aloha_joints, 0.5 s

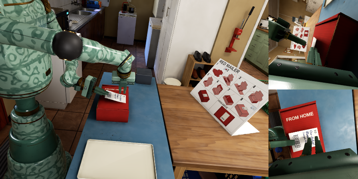R joints 90 15 -112 68 126 -64 -28, 534 -36 128, 2 30 -95, 100 3 3, 12. L joints 29 12 -80 97 -23 -83 22, 448 -32 100, 96 -16 -24, -24 0 -97, 0. Torso joints 471. Base. Camera 522 -878 628, 8 86 -50, 99 -2 12
[0.510, 0.216, -1.401, 1.691, -0.401, -1.449, 0.379, 0.00, 1.572, 0.254, -1.953, 1.184, 2.197, -1.114, -0.484, 0.11, 0.471, 0.000, 0.000, 0.000]

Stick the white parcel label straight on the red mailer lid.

[0.505, 0.216, -1.405, 1.682, -0.409, -1.445, 0.387, 0.00, 1.503, 0.203, -1.978, 1.104, 2.171, -1.050, -0.531, 0.11, 0.471, 0.000, 0.000, 0.000]
